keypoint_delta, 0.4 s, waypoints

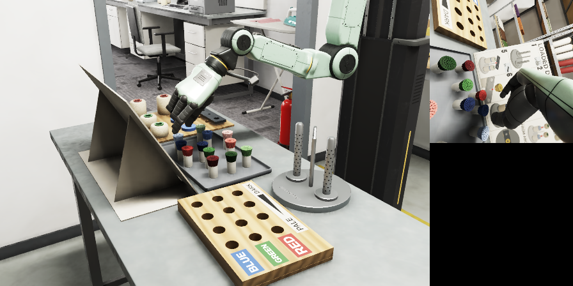R -94 388 1031, -45 87 23, -49 -2 -87, 26, tips 19 25 149, 20 87 150, 8 52 89, -13 49 80. Camera 504, -1 40 92, 100 2 0

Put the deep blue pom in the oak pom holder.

R495528507500500500500500500t500502500i500500500m500500500r500500500
